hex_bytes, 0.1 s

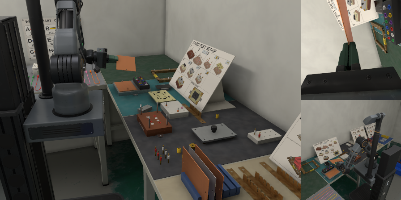R -187 362 1377, 98 14 13, -17 96 20, 0. Base. Camera 557, 0 40 92, 100 1 0

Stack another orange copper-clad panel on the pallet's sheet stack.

76D87B7D8812771748FFF800800800
